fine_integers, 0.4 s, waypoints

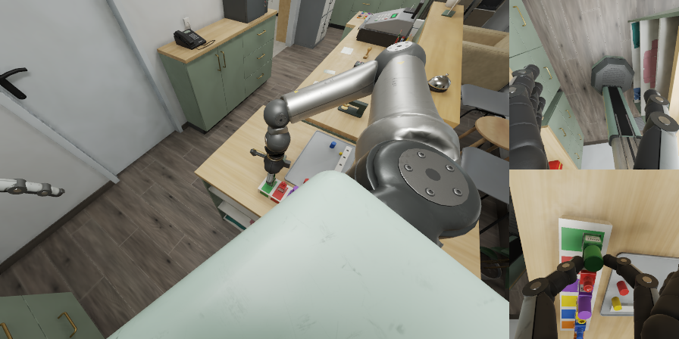R 352 -329 970, 4 -7 -100, 51 -86 8, 22, tips 0 -21 145, 23 102 129, 0 18 147, -23 100 132. L 491 268 1254, 0 0 -100, 0 -100 0, 126, tips 0 76 145, 23 -74 147, 0 -74 147, -23 -74 147. Base. Head -38 57. Camera 109 -44 1577, 43 -34 -84, -62 -79 0
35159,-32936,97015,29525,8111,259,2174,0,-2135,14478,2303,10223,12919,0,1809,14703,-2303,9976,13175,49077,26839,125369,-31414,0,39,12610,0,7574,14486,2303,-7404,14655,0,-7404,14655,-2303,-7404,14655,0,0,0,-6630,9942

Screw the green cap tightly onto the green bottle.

35159,-32936,96815,30325,-3766,-334,399,0,-469,13813,2303,9547,13492,0,-658,13539,-2303,9348,13692,49107,26819,125396,-31419,-1,27,12610,0,7574,14486,2303,-7404,14655,0,-7404,14655,-2303,-7404,14655,-17,-9,4,-6624,9940
